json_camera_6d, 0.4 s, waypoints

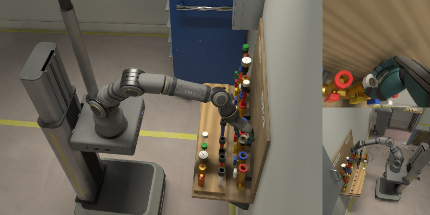R 319 119 1388, 9 66 74, 80 39 -45, 26, tips 13 19 104, 20 58 106, 5 57 105. Base. Camera 1348, -7 -65 -76
{"arm": {"position": [0.319, 0.119, 1.388], "rotation": [0.587, -0.641, 0.495, 0.804, 0.390, -0.449], "gripper": 0.026, "thumb": [0.013, 0.019, 0.104], "index": [0.020, 0.058, 0.106], "middle": [0.005, 0.057, 0.105]}, "base": [0.000, 0.000, 0.000]}

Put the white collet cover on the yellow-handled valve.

{"arm": {"position": [0.322, 0.131, 1.394], "rotation": [0.585, -0.643, 0.495, 0.805, 0.385, -0.451], "gripper": 0.011, "thumb": [0.014, 0.032, 0.101], "index": [0.019, 0.050, 0.104], "middle": [0.005, 0.053, 0.103]}, "base": [0.000, 0.000, 0.000]}
